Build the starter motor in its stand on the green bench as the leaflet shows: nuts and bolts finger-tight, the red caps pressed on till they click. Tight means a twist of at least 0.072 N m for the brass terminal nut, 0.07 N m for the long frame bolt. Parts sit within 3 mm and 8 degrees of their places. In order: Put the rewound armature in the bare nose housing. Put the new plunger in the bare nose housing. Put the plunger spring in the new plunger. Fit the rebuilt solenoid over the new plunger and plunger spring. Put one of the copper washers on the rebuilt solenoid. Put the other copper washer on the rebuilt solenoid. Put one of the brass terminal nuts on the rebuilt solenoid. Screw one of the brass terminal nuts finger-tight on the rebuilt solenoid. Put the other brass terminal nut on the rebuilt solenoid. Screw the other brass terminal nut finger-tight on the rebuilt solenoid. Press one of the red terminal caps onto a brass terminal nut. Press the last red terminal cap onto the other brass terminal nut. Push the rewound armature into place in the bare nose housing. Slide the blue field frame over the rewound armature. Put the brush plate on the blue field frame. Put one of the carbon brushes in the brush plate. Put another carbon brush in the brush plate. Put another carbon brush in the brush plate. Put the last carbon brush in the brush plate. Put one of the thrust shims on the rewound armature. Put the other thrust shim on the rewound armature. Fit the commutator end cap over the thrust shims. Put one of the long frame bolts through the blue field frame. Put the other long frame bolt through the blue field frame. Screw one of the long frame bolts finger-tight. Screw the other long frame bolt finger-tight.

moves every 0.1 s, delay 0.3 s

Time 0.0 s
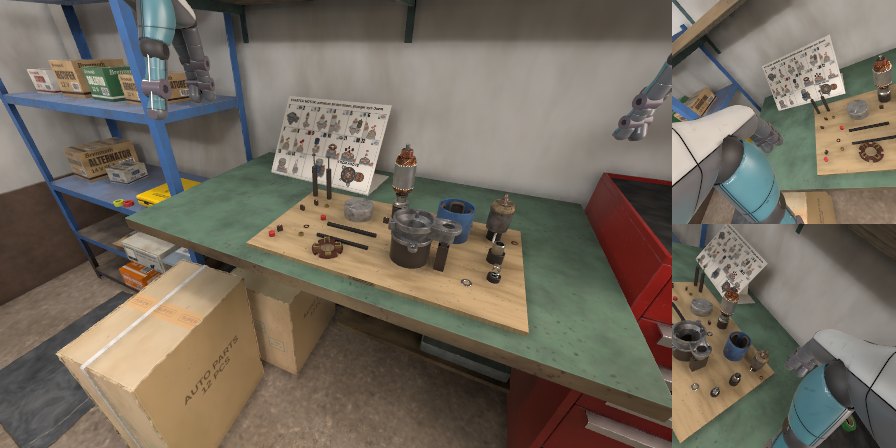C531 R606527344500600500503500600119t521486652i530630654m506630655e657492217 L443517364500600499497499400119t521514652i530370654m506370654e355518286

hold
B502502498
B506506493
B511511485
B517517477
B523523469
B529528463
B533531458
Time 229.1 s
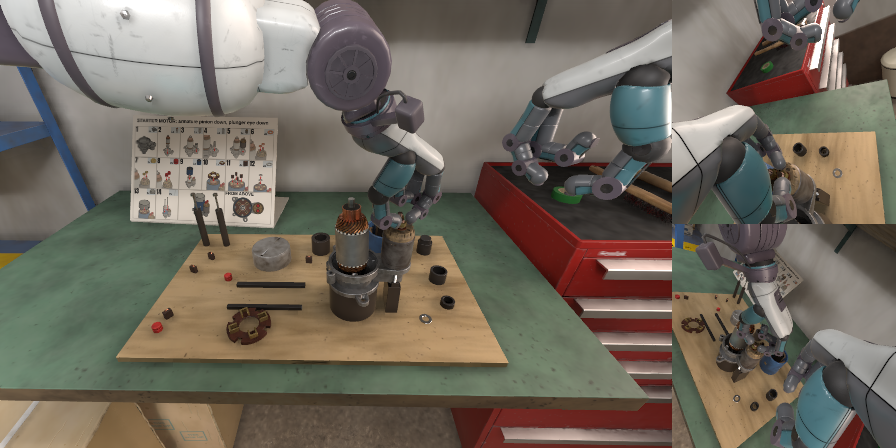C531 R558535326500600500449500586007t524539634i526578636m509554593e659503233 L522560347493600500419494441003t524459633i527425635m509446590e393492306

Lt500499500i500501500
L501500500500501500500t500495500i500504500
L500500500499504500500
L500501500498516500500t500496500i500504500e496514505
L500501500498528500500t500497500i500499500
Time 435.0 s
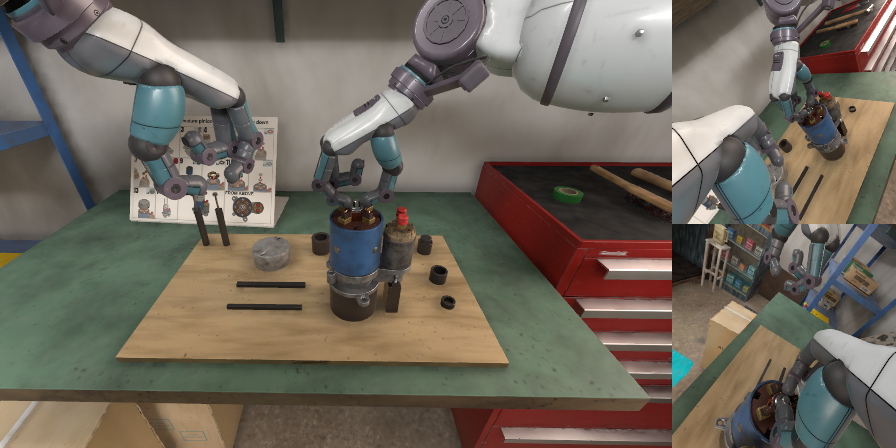C531 R504554352500600496400500502006t524538634i527573636m509555585e622502293 L463536327500600500445500417012t524464633i526419636m509445592e343513268

Rt500499500i500501500 Lt500509500i499492499
Lt500511501i499490500
Rt500498500i500502500 Lt497511507i498489506
Rt500497500i499506500m500500503 Lt496511512i497490512
Rt500497499i499507500m500499506 Lt497510515i497490516
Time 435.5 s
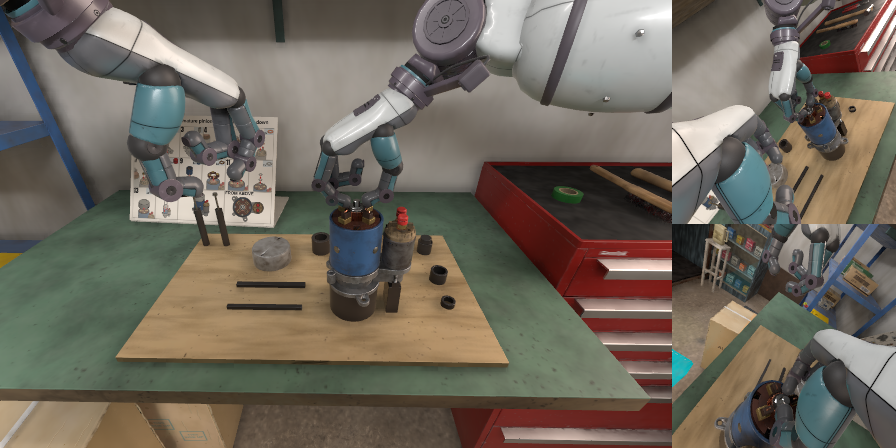C531 R504554352500600497400500502007t524537634i527574636m509555585e622502293 L463536327500600500445500417024t524473634i525411635m509445592e343513268

Rt500499499m500500506 Lt500509512i499495511
Rm500500504 Lt503509507i500492506
Rt500501500m500500503 Lt502511503i500489502
Lt503511501i500487501
Lt502511500i500489500
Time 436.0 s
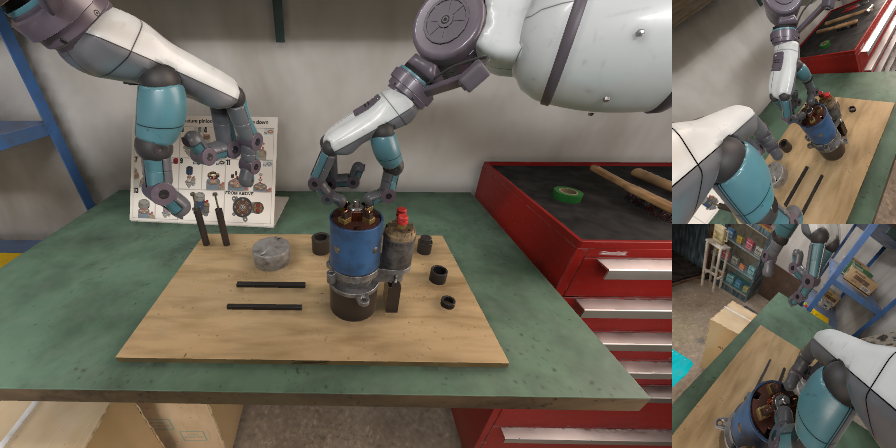C531 R504554352500600497400500502013t524535633i526581636m509554591e622502293 L463536327500600500445500417048t522489652i522396653m509445592e343513268

Lt498507500i500494500
hold
hold
hold
R500499500 L500501502500499500500
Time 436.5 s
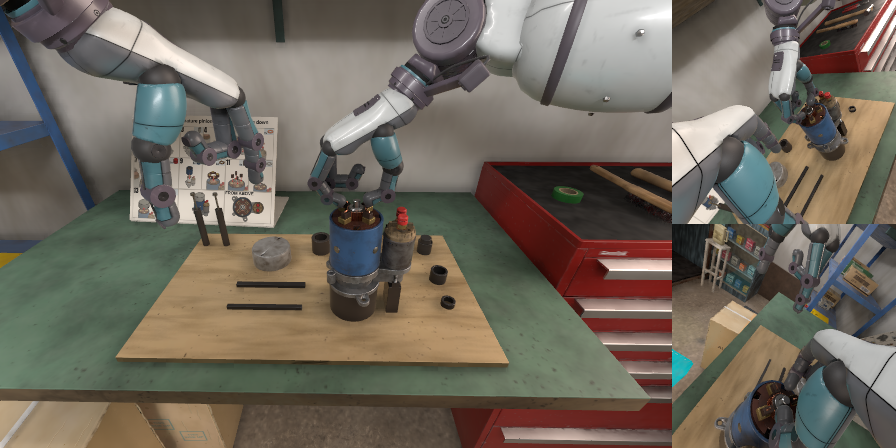C531 R504554352500600497400500502012t524536634i526581636m509554593e622502293 L463536327500600500445500417070t522503653i521381654m509445592e343513268

R500493500 L500507509500495500500
R501486499500501500500 L500514517500491500500
R505481498500503500500 L499521525500487500500
R511481495500506500500 L499524529500484500500
R522483490500510500500 L499524529501482500500e510498514
R532485485500514500500 L500522526501481501500
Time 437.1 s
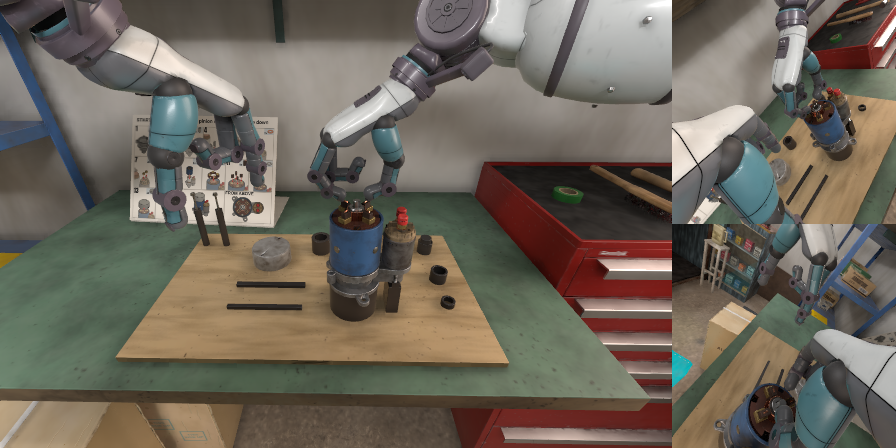C531 R504549352500600497400500504012t524536634i526581636m509554593e622499291 L463541333501600500455500411070t521503653i521381654m509445592e345514271

R536488482501517500500 L501520524501481501500
R535491483501518500500 L501520523501481500500
R532494485501518500500e529499462 L500520524501482500500
R530494486500518500500e526501464 L498520524501482501500
R530495486500518500500 L499519524500481501500
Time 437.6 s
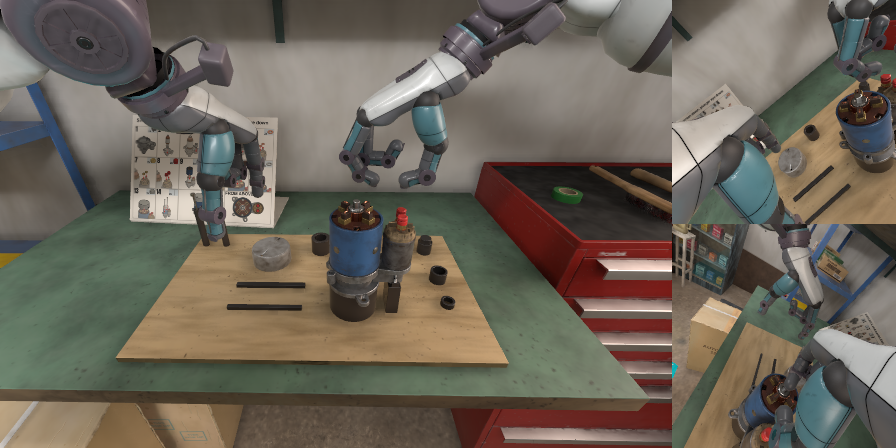C531 R519542345500600498404500528012t524536634i526581636m509554593e635495275 L462552347501600500486500401070t521503653i521381654m509445592e350514280

R531494486500518500500 L500518523500481500500e517497519
R531494486501518499500 L500518522501481500500e518498519
R530493486501518499500 L499518523501481501500e519499520
R530493485500518499500 L499519523501481501500e521500521
R532494485500518499500 L499520524500482501500
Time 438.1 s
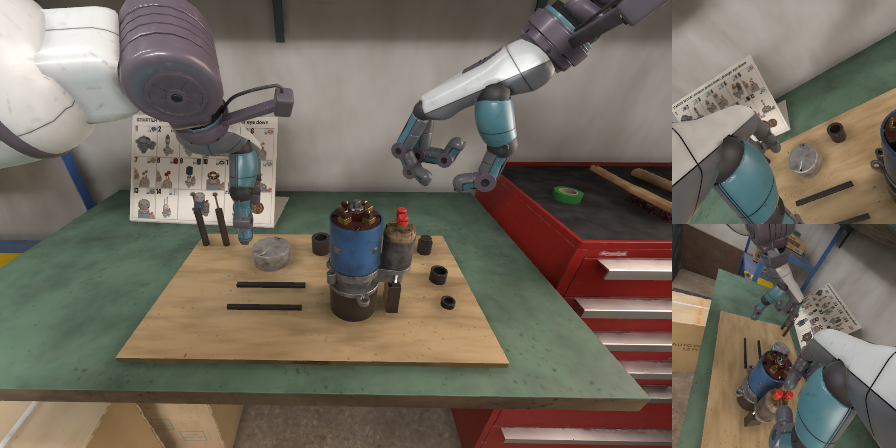C531 R534540338499600499418500557012t524536634i526581636m509554593e647496257 L462561359501600500518499402070t521503653i521381654m509445592e358514289

R535494484500518499500 L500520524500482501500
R536493483501517499500 L500520525500481501500
R533493484500514499500 L500521526501481500500
R527495487500511499500 L499523527501481500500e523507520
R515497493 L499526527500482501500e526507521
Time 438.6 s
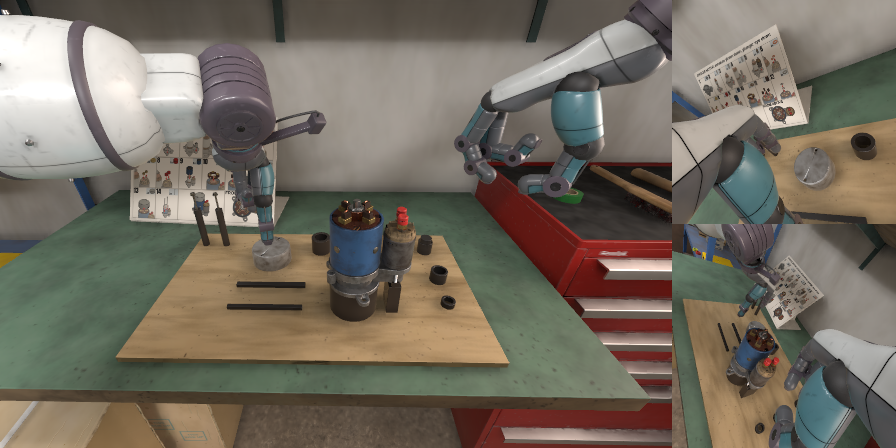C531 R551536330499600500440500580012t524536634i526581636m509554593e657501239 L462571371500600500549499413070t521503653i521381654m509445592e369515299

R505499498500502499500 L499529527500483501500e525510520
L499529521500487500500e518512515
L499527513501491500500e513512511
L500515505
hold
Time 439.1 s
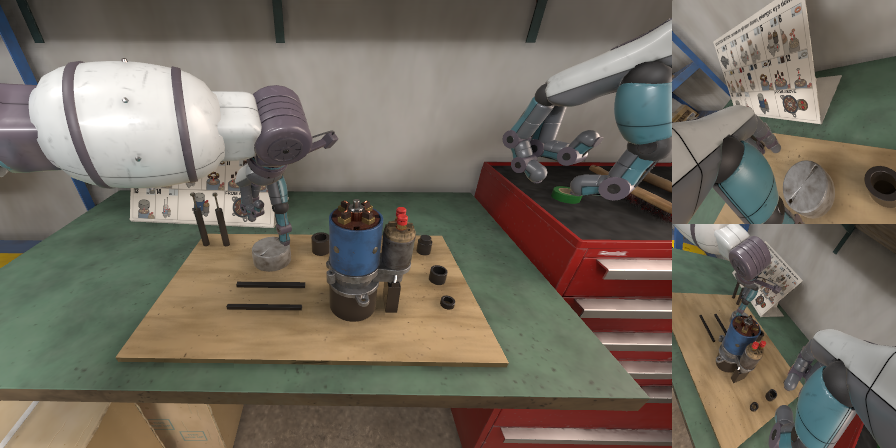C531 R559535326500600500449500586012t524536634i526581636m509554593e660505233 L461584384501600499573499431070t521503653i521381654m509445592e380520309

L500500499500500500500
hold
L500500500
hold
hold
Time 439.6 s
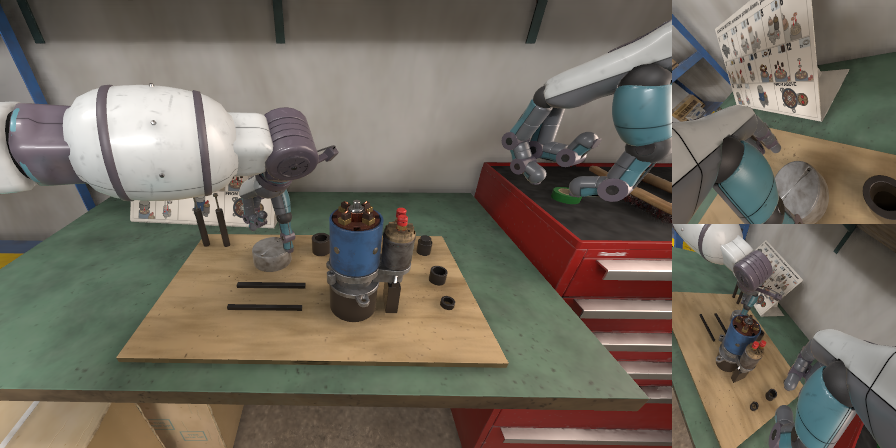C531 R559535326500600500449500586012t524536634i526581636m509554593e660505233 L461589385500600500575500434070t521503653i521381654m509445592e381523310

L500509500500500501500
L500518500
L501523500
L500519501
L500514500
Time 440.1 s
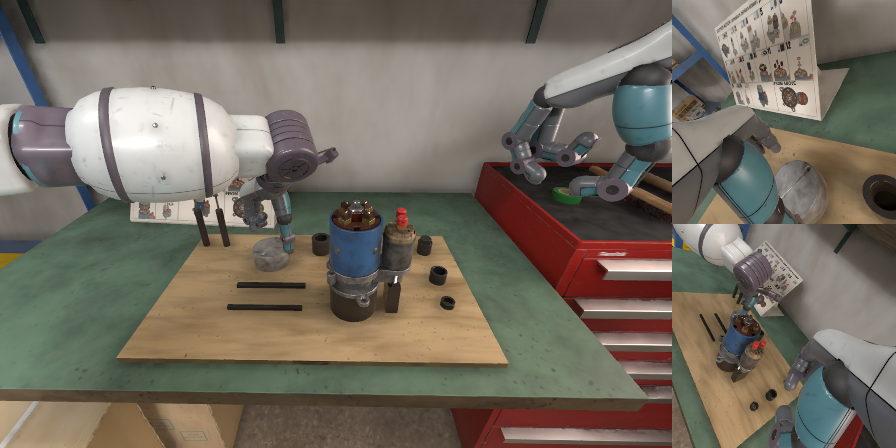C531 R559535326500600500449500586012t524536634i526581636m509554593e660505233 L461592385500600500575500434070t521503653i521381654m509445592e382525311

R500500499 L500509500e501502501
Le502499501
hold
L500499500
hold
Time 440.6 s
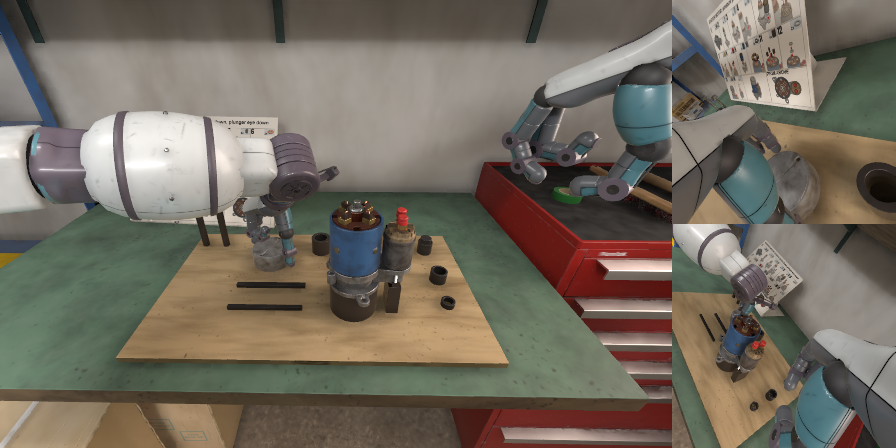C531 R559535326500600500449500586012t524536634i526581636m509554593e660505233 L461599385499600500575500434070t521503653i521381654m509445592e382527312

hold
hold
hold
L500501500
hold
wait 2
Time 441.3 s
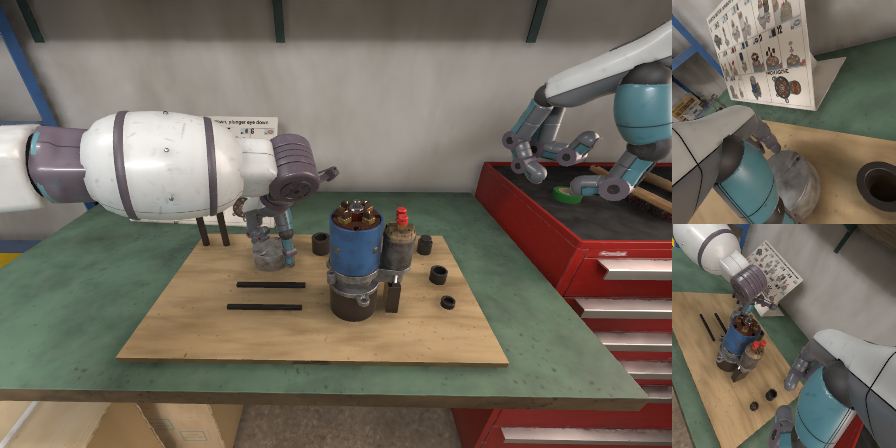C531 R559535326500600500449500586012t524536634i526581636m509554593e660505233 L461598385500600500575500434070t521503653i521381654m509445592e382527311

Lt500498500i500503500
Lt500495500i500506500
Lt500495500i500506500
Lt500495500i500506500
Lt500495500i500506500
Lt500495500i500506500
Lt500495500i500506500
Lt500499500i500501500
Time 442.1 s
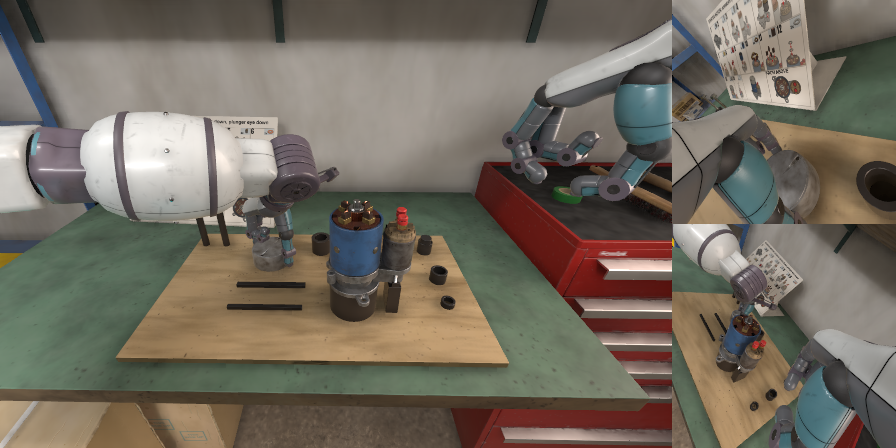C531 R559535326500600500449500586012t524536634i526581636m509554593e660505233 L461599385500600500575500434060t522497653i521389654m509445592e382527311

Lt500487500i501514500m500500499
Lt501473498i503527498m500501496
Lt502461496i504538495
Lm500500496
Lt502461495i504539494m500500496
Lm500500496
Lm500500496
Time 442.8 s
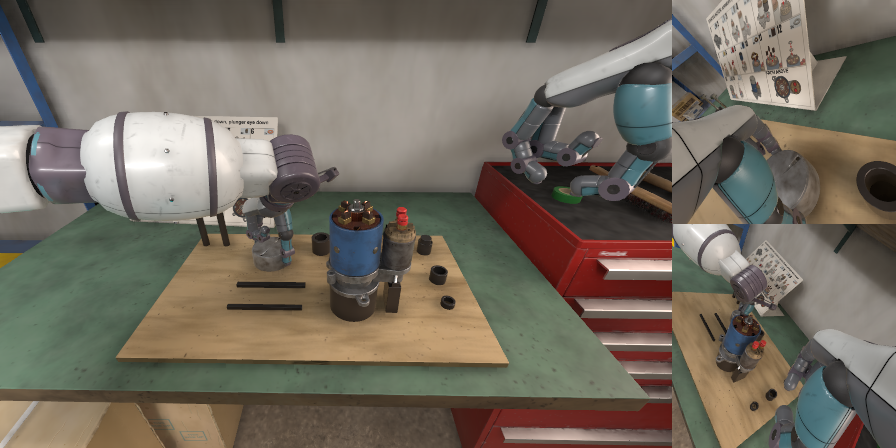C531 R559535326500600500449500586012t524536634i526581636m509554593e660505233 L461599385500600500575500434052t521492653i522394654m509446589e382527311

L500498500
L500492500m500500496
L500484500501502500500
L501476500501507500500
L501471499500513501500t503461495m500499498e488486490
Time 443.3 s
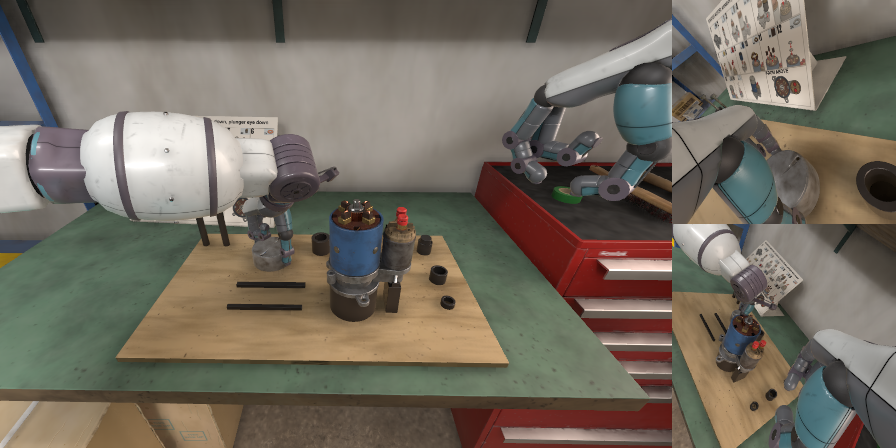C531 R559535326500600500449500586012t524536634i526581636m509554593e660505233 L461598385500600500575500434052t521492653i521394654m509446583e382527311

L501470499500517501500e486485488
L501471498500519500500e484485486
L502473498500520499500e484489486
L503473498500519499500e484490486
L504476497500519500500e485493487
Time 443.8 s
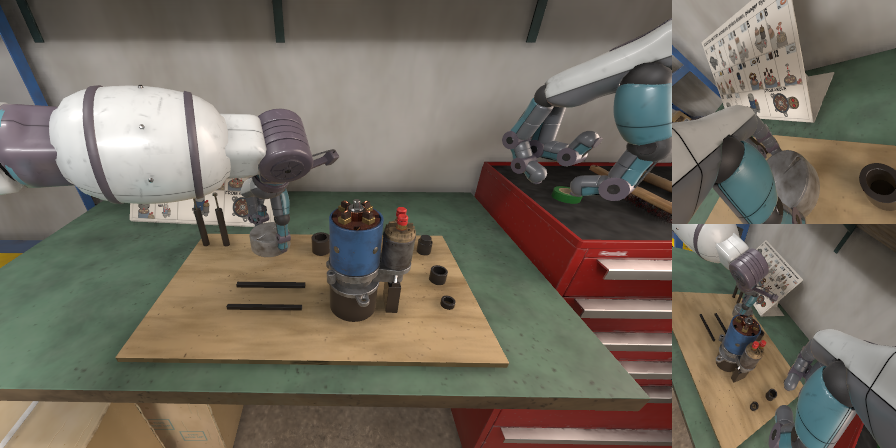C531 R559535326500600500449500586012t524536634i526581636m509554593e660505233 L462586385499600501561501421052t521492653i521394654m509445579e377520307

L504476497500519500500e485494487
L504478496499519500500e486496488
L504478496500519499500e487496488
L505479495500519499500e487496488
L505480495500519499500
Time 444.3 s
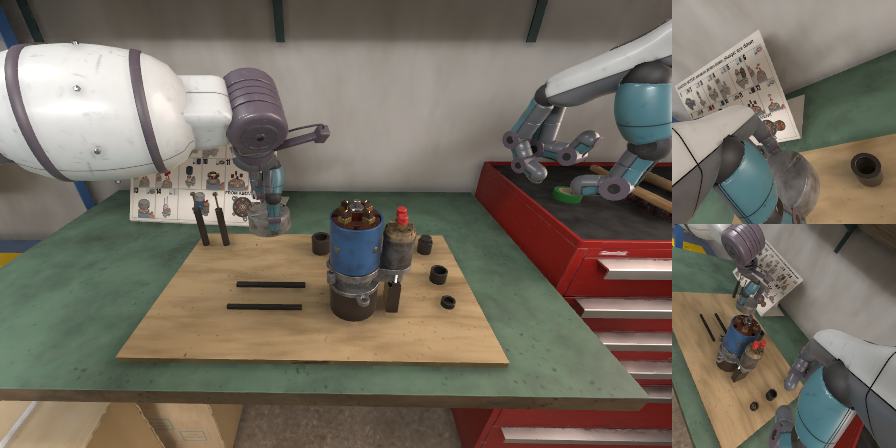C531 R559535326500600500449500586012t524536634i526581636m509554593e660505233 L464573384499600500531501405052t521492653i521394654m509445579e370516300

L506480495500519499500
L507482495500519500500
L507483494499519500500
L507483494499519499500
L508484493500519499500e494499494
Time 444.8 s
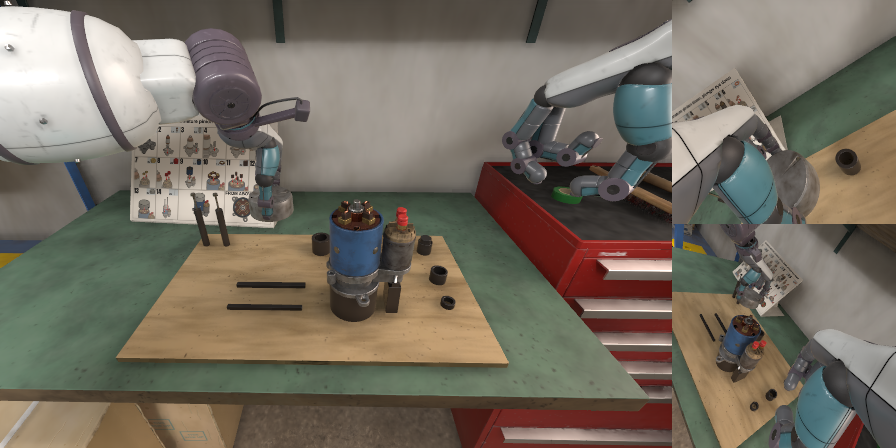C531 R559535326500600500449500586012t524536634i526581636m509554593e660505233 L466563381499600501497501400052t521492653i521394654m509445579e365516296

L509484493500519499500e495499495
L509485492500519500500e497500497
L509486492499519500500e498500498
L510486492499519500500
L511486492499519499500
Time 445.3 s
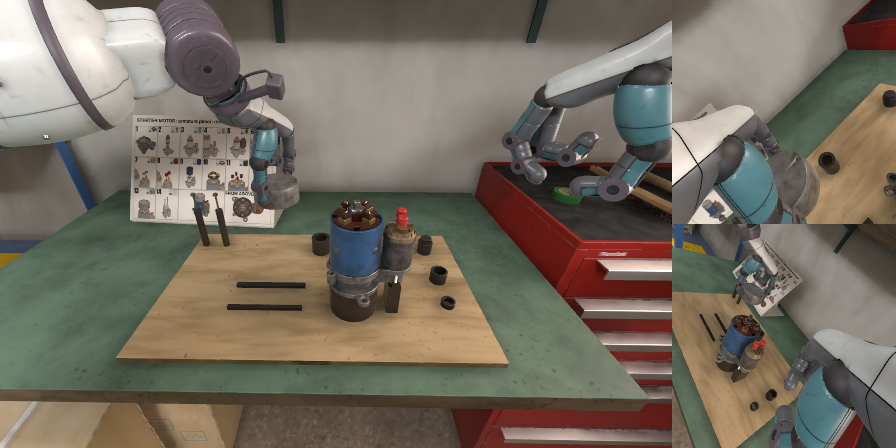C531 R559535326500600500449500586012t524536634i526581636m509554593e660505233 L471555378499600501464501407052t521492653i521394654m509445579e362516294

L512487491500519499500
L512489491500519500500t504461495m500499499
L513490490499519500500
L513490490499519500500e506501506
L514490489499519500500e506501506
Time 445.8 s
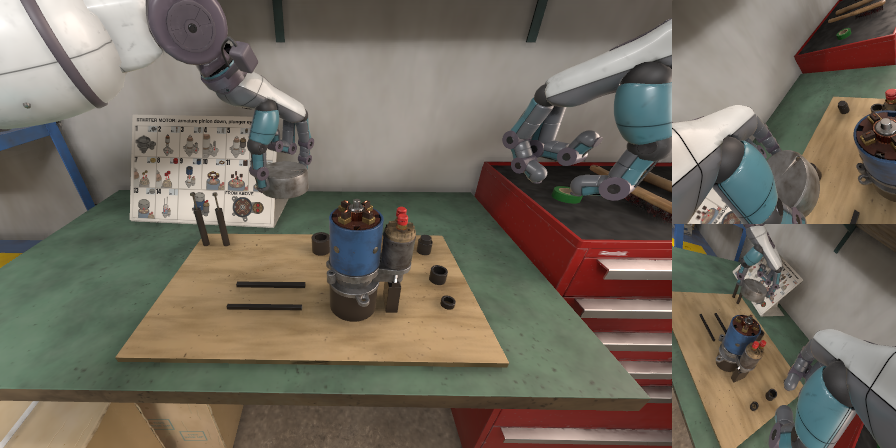C531 R559535326500600500449500586012t524536634i526581636m509554593e660505233 L476548373500600501435500424052t521492653i521394654m509445579e363516294

L514491489499519500500e508502508
L515492489499519500500e510504510
L515492489500519500500e510505510
L515492489500519500500e512504511
L516492488499519500500e514502512
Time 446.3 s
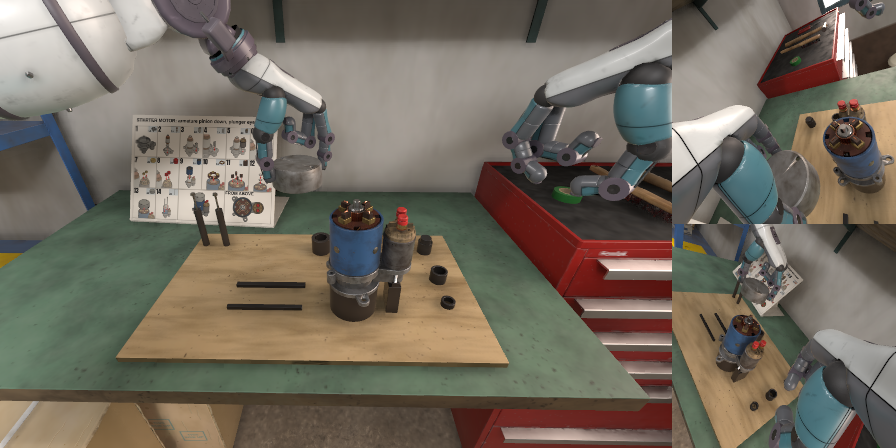C531 R559535326500600500449500586012t524536634i526581636m509554593e660505233 L483544368499600501413500451053t522492653i521394654m509444578e367518298

L516492488499519500500e515501512
L517493487499519500500
L517493487499519500500
L519493487500519500500
L519495486500519500500
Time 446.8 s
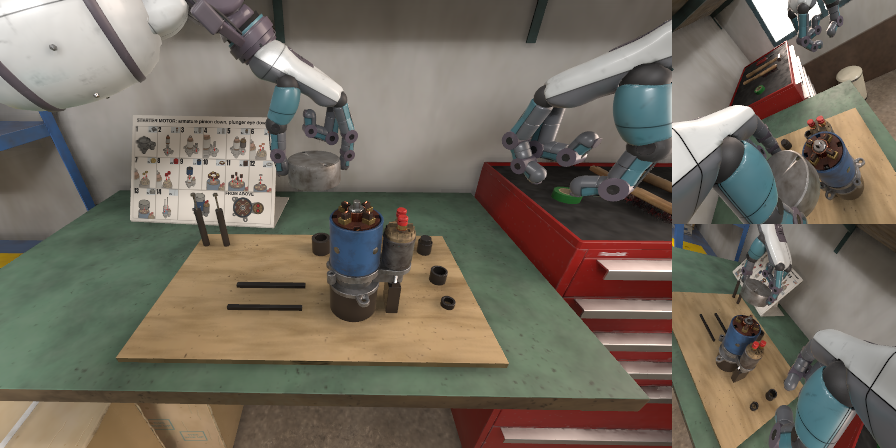C531 R559535326500600500449500586012t524536634i526581636m509554593e660505233 L491540362500600501402500482053t522492653i521394654m509444578e374519304

L520496485499519500500e520501513
L520499484499518500500
L519504485500516501500
L514514489500514501500
L509520494499511500500
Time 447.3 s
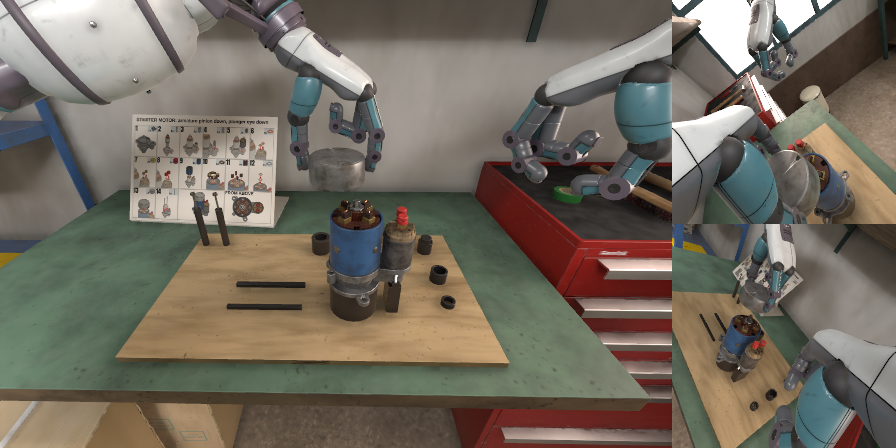C531 R559535326500600500449500586012t524536634i526581636m509554593e660505233 L500537354501600500401500516053t522492653i521394654m509444578e384520311

L503523498499506500500
L500520500e499508501
L499511500
Lt502460494
hold
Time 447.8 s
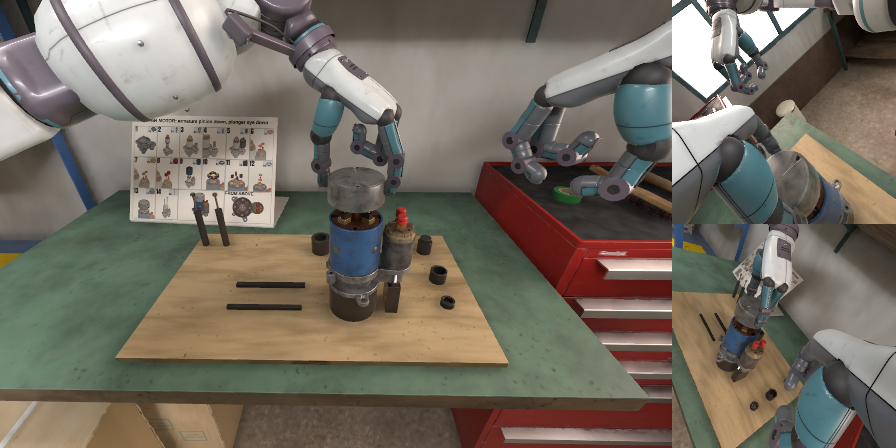C531 R559535326500600500449500586012t524536634i526581636m509554593e660505233 L505545350500600500406500535053t522492653i521394654m509444578e388526314

hold
L501500500499501500500
L502499500499503500500
L502500500
L501501500
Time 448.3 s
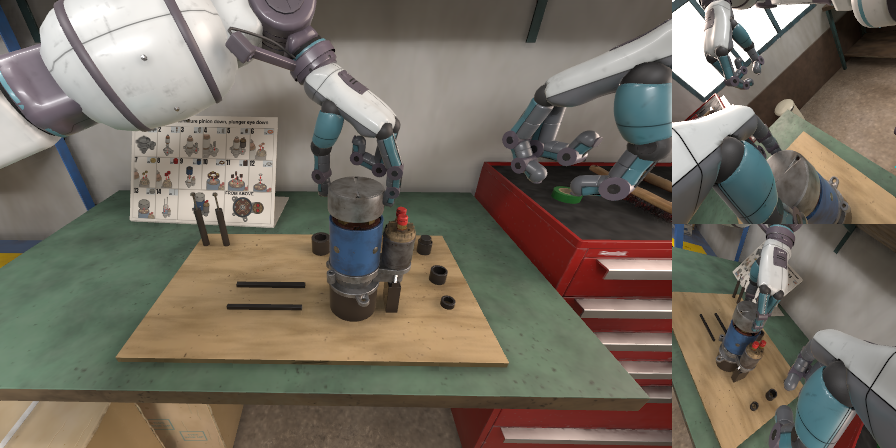C531 R559535326500600500449500586012t524536634i526581636m509554593e660505233 L505547350500600500406500534052t522492653i521394654m509444578e387526314

L500502500
hold
hold
hold
L500500500
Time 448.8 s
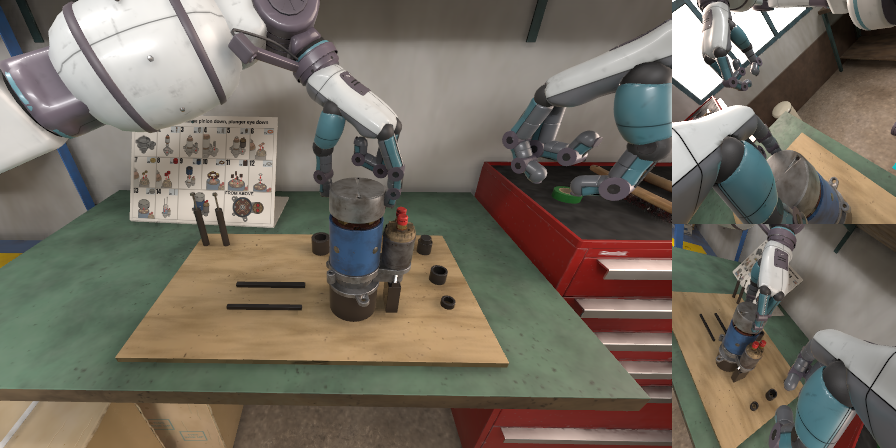C531 R559535326500600500449500586012t524536634i526581636m509554593e660505233 L506548350500600499407500537052t522492653i521394654m509444578e388527315

L500501500
L500503500
L500504500
L500505500
L500505500
L500505500
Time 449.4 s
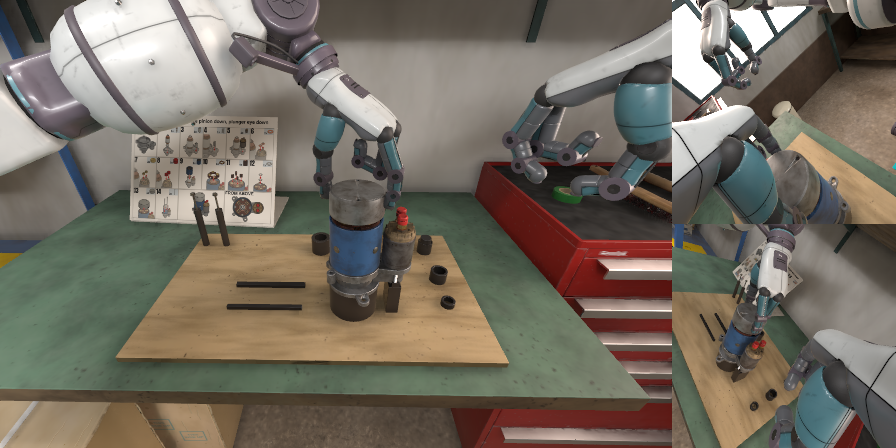C531 R559535326500600500449500586012t524536634i526581636m509554593e660505233 L506549350500600499407500537052t522492653i521394654m509444578e388528315

L500504500
hold
L500501500
hold
hold
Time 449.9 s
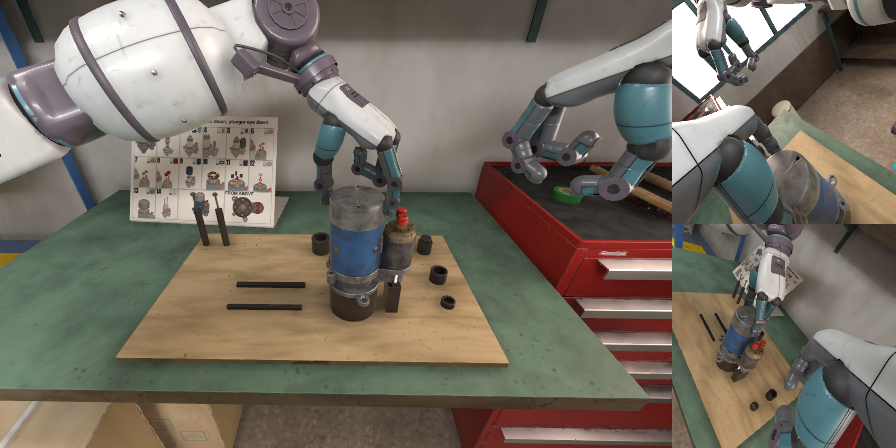C531 R559535326500600500449500586012t524536634i526581636m509554593e660505233 L506551350500600499407500537054t522493653i521393654m509444578e388529315

Lt500480499i502520499
Lt500501500i500501500
Li500499500
hold
Lt500499500i500499500
Lt500501500
Lt500504500i500496500m500500501
Lt500507500i501492500m500501506
Lt500507500i501491500m500501507
Lt499503500i500496500m500500507
Lm500500507
Lt500499500m500500507
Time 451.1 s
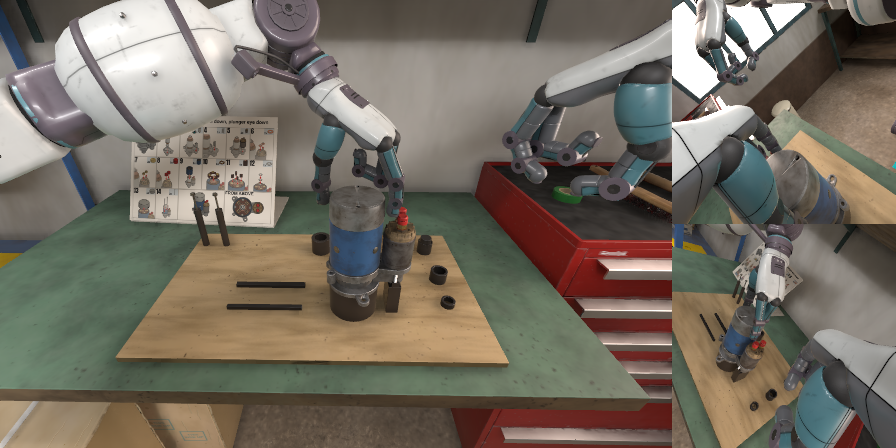C531 R559535326500600500449500586012t524536634i526581636m509554593e660505233 L506551350500600499407500537066t522501653i522384654m509445583e388529315

L500496500m500501505
L500489500
L500479500m500500501e503486500
L501470500e505483500
L501472500e505486500
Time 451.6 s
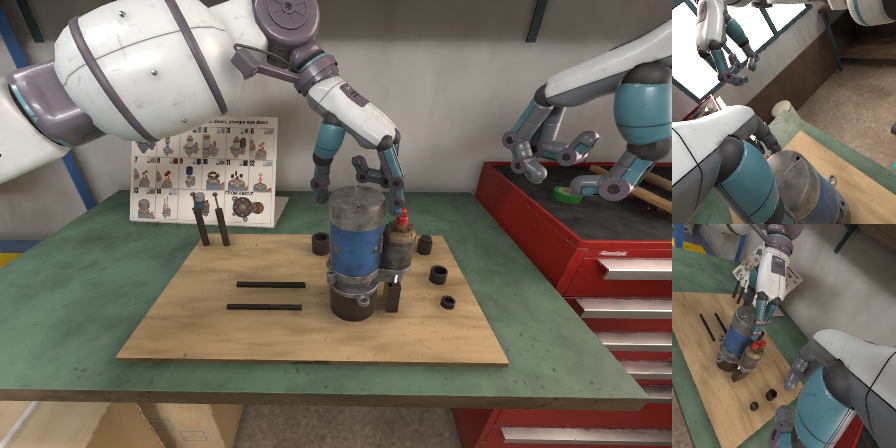C531 R559535326500600500449500586012t524536634i526581636m509554593e660505233 L506549350500600499407500537066t521501653i521383654m509446592e388528315

L501485500e503492500
hold
hold
L499500500
hold
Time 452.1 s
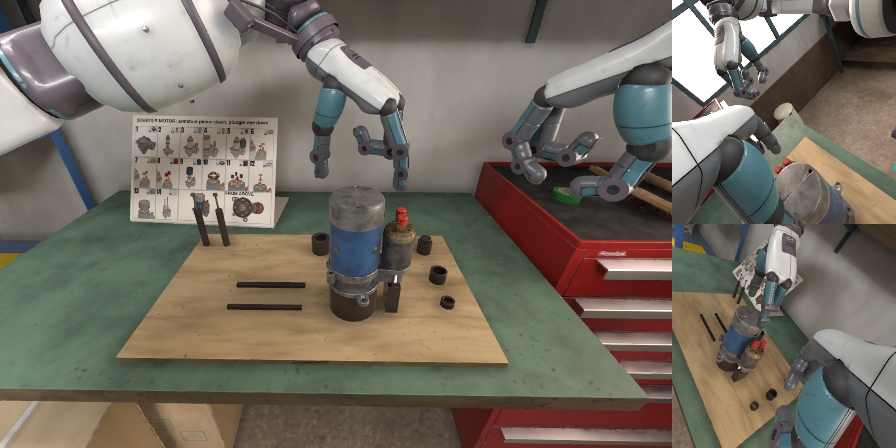C531 R559535326500600500449500586012t524536634i526581636m509554593e660505233 L506540351500600499407500537066t521501653i521383654m509445593e390523315

hold
hold
L500500500
hold
hold
L497495490500498500500t500497500i500505500
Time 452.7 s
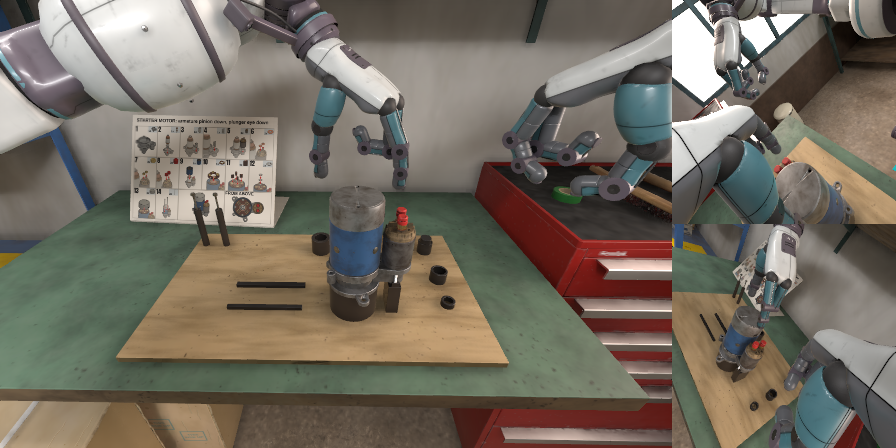C531 R559535326500600500449500586012t524536634i526581636m509554593e660505233 L506540350500600499407500537066t521501653i521383654m509445593e390523315

L493492481500496500500t500493500i500508500
L483491483500494500500t500490500i500510500
L472494493500493500500t500490500i500510497e472498483
L462499509500490500500t500490495i501511491e468500480
L457504521500487500500t501490488i502510486e467505479
L455508530500485500500t502491484i503509484e472505481
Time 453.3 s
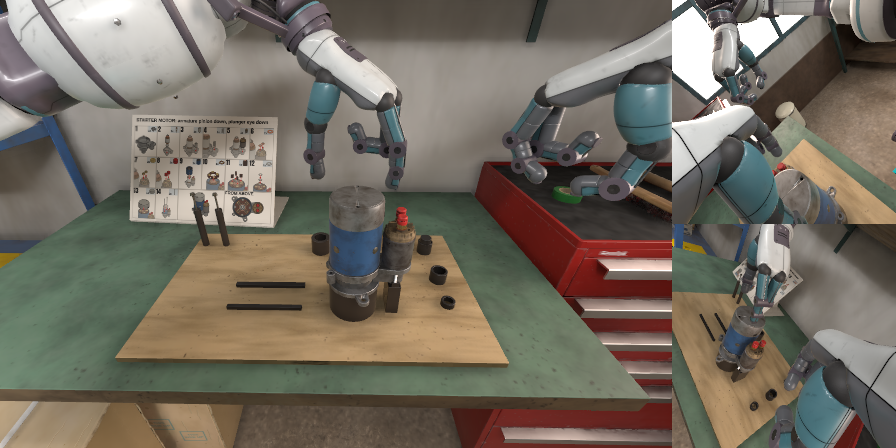C531 R559535326500600500449500586012t524536634i526581636m509554593e660505233 L501537345500600500405500531053t522493653i521393654m509445593e382522310

L456510533500484500500t502494487i503509490e475505482
L458510535500483500500t501493491i502509496e477507483
L459508535500483500500t500492495i501510499e480504484
L458510535500482500500t500490498i500505500e482503485
L458510534501482501500t500492499i500505500
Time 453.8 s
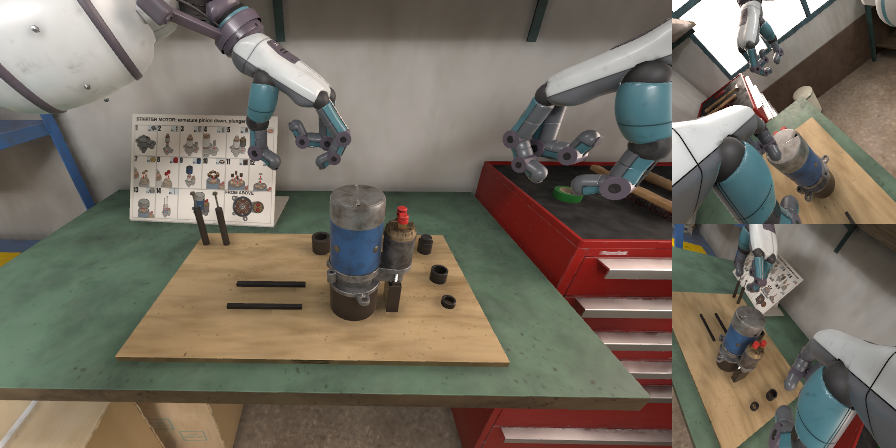C531 R559534326500600500449500586012t524536634i526581636m509554593e660504233 L480539357500600499400500507030t524478637i525410636m509445593e368523301

L458510535501482501500t500494500i500504500
L459510535501482500500t500499500
L459510535501483500500t500499500e490502491
Re500500501 L458510535501483501500t500498500e491500491
L459511535501484501500t500500499e493502493
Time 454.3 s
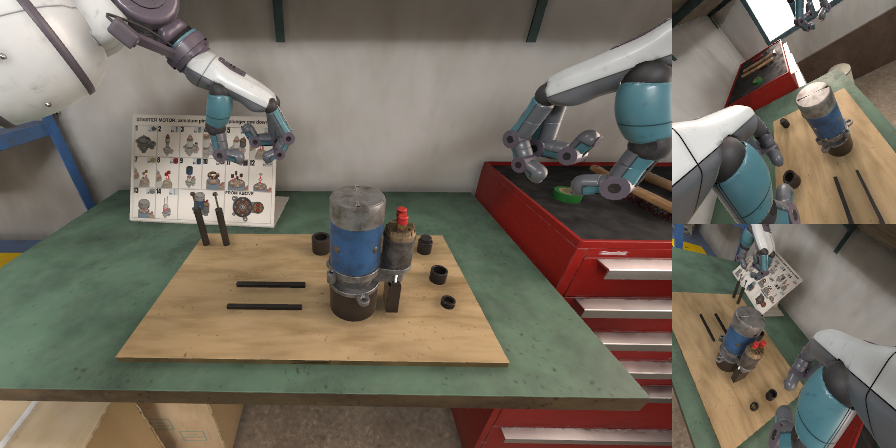C531 R559535326500600500449500586012t524536634i526581636m509554593e660505233 L459545375500600499403500476013t524466633i526420635m509445593e360527294

L460516535501485501500t500499499i500503499m500500499e495504495
L463519533501487500500t500499500i500499500m500500501
L467525529501488501500t500499500i500501500m500500501
L478529519501491501500t500498500i500499500
L489527510501495501500
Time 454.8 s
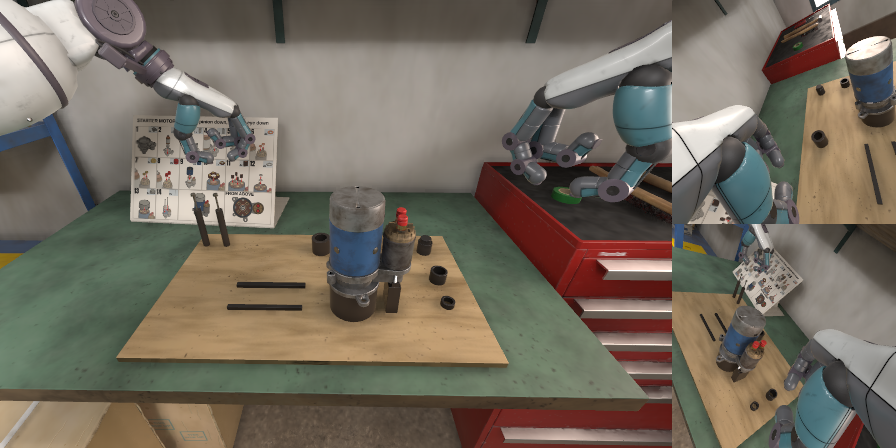C531 R559535326500600500449500586012t524536634i526581636m509554593e660505233 L438551393500600499414500449011t524465633i526422635m509445592e357528291

L497518503i500499500
hold
hold
hold
hold
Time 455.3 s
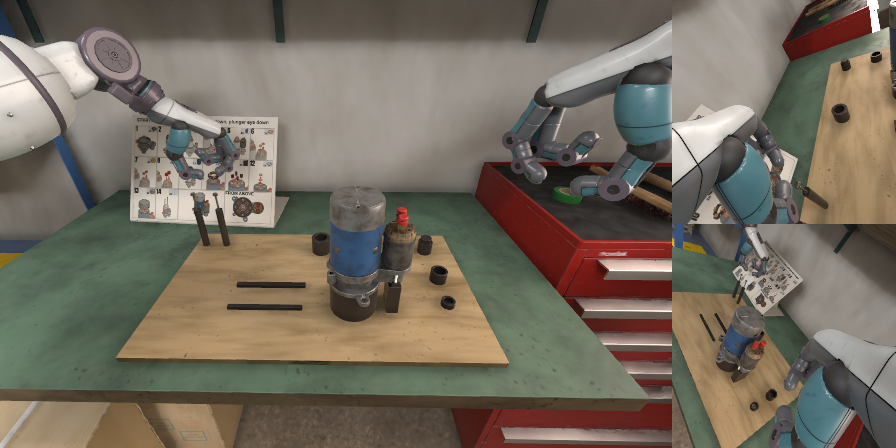C531 R559535326500600500449500586012t524536634i526581636m509554593e660505233 L430563400500600499420500440009t524463633i526421635m509445593e356533291

hold
L501501500
L501501501
hold
hold
hold
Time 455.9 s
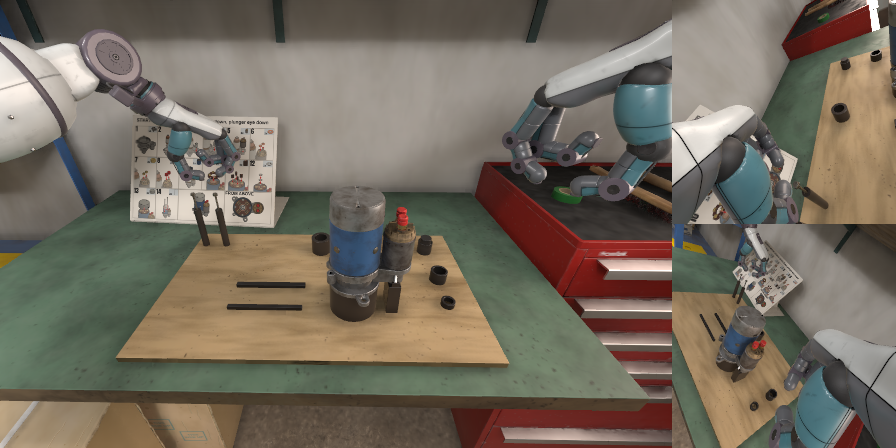C531 R559535326500600500449500586012t524536634i526581636m509554593e660505233 L430563400500600500420500441009t524463633i526421635m509445593e356533291

L501509500500502499500
L501518501500503499500e500506501
L501523501500503499500e499508500
L500518501e499506500
L500515499e499506500
L500508500
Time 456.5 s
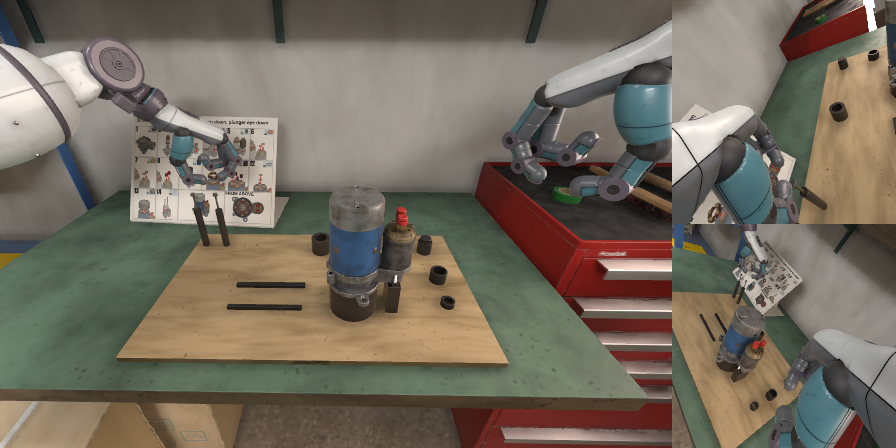C531 R559535326500600500449500586012t524536634i526581636m509554593e660505233 L431568401500600500418500443009t524463633i526421635m509445593e356535291

hold
L500502500
hold
hold
Lt500499500i500501500
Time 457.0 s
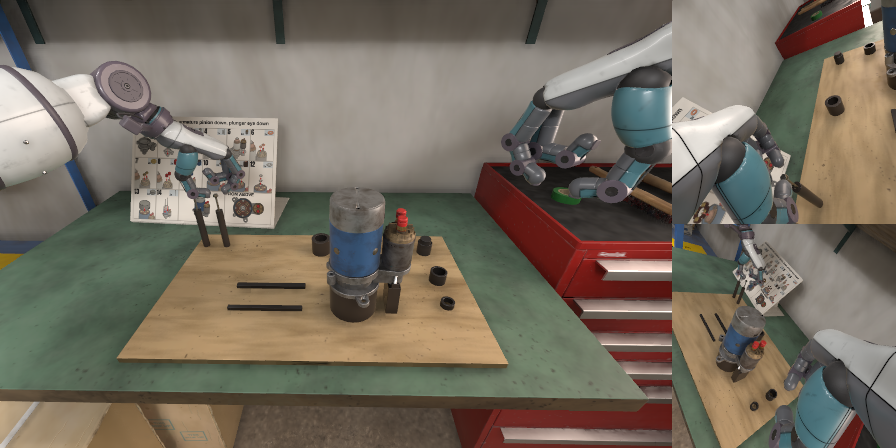C531 R559535326500600500449500586012t524536634i526581636m509554593e660506233 L431573401501600500418501443009t524463633i526421635m509445593e355537291

Lt500496500i500505500
hold
Lt500496500i501505500
Li501505500
Lt500498500i501505500
Lt500497500i500505500
Lt500497500i500505500
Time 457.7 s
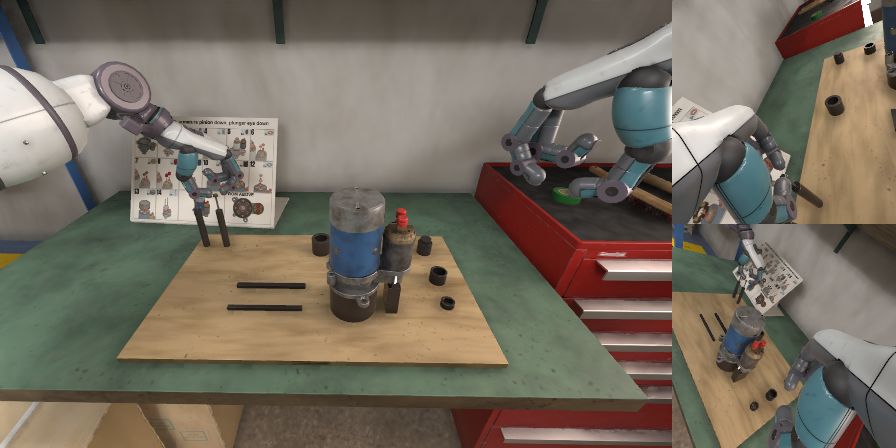C531 R559535326500600500449500586012t524536634i526581636m509554593e660505233 L431573401501600500418501443002t524459633i527426635m509445593e355537291

Lt500496500i500505500
Lt500500499i500501500
Lt501497498i501503498m500500498
Li501503497m500501496
Lt501494498i501505497
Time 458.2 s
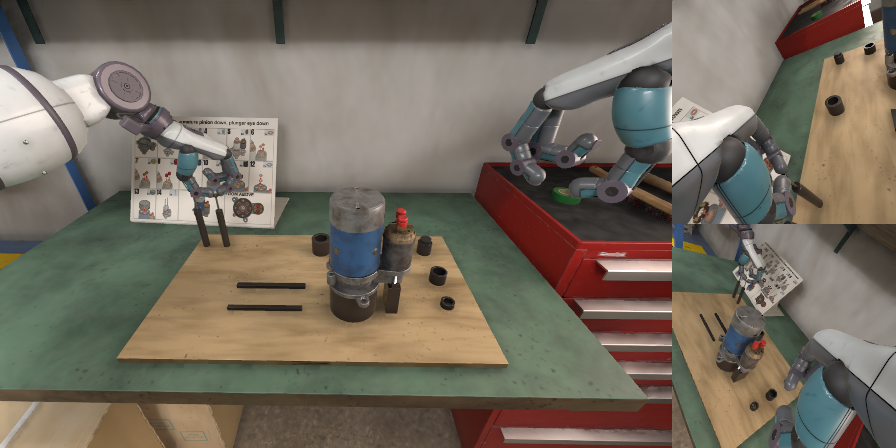C531 R559535326500600500449500586012t524536634i526581636m509554593e660505233 L431573401501600500418501443000t524456634i527432636m509445593e355537291

Lm500500496
Li501506497m500500496
Lt501493498m500500496
Lt501493497i501507496m500500496
L500500500
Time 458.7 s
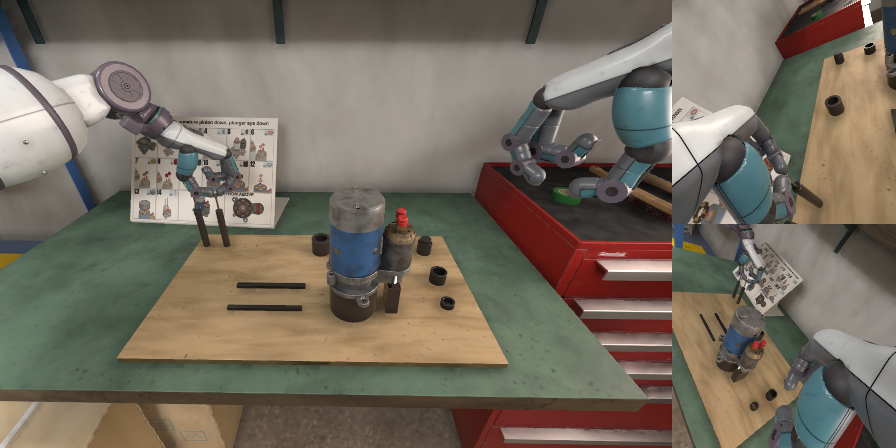C531 R559535326500600500449500586012t524536634i526581636m509554593e660505233 L431573401501600500418501443000t524456633i528432636m509446588e355537291

L499496500m500500496
L499491500
L500485500m500500496
L501480500
L501469500m500499498
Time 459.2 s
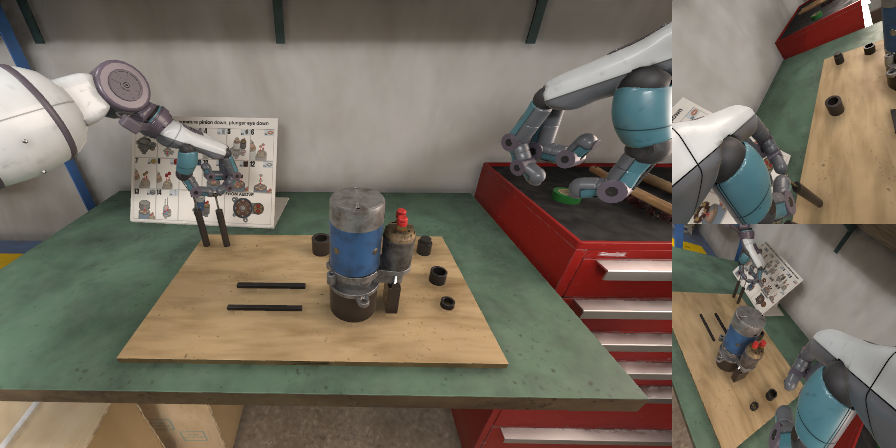C531 R559535326500600500449500586012t524536634i526581636m509554593e660505233 L430572401501600500418501443000t524456633i527432636m509446582e355537291

L500458500e505480504
L500451500e507476504
L501452499e508479505
L504462494e504485501
L507478486e498491496
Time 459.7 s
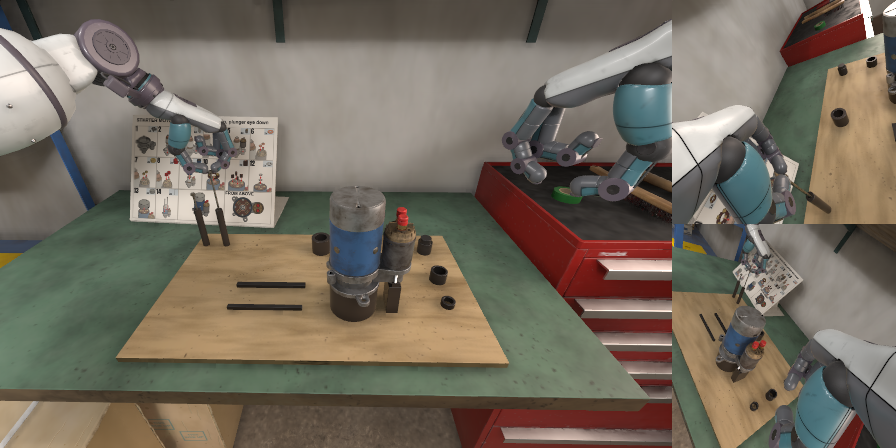C531 R559535326500600500449500586012t524536634i526581636m509554593e660505233 L431554401501600500418501443000t524456633i527432636m509445579e357529292

L515492473e490495488
L522496462500501500500
L526499454
L527498452
L524497458499501500500
